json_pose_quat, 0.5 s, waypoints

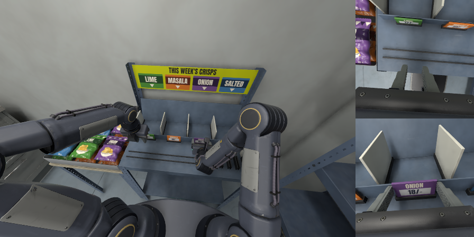R 502 -93 910, 89 -1 -45, -1 -100 0, 89. L 385 231 1041, 17 0 -98, -1 -100 0, 30. Base. Camera 54 9 1542, 71 7 -70, 10 -99 0
{"right": {"position": [0.502, -0.093, 0.910], "rotation": [0.002, 0.851, -0.002, 0.525], "gripper": 0.089}, "left": {"position": [0.385, 0.231, 1.041], "rotation": [0.001, 0.996, -0.003, 0.087], "gripper": 0.030}, "base": [0.000, 0.000, 0.000]}

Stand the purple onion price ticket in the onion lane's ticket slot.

{"right": {"position": [0.502, -0.093, 0.907], "gripper": 0.102}, "left": {"position": [0.385, 0.231, 1.042]}}
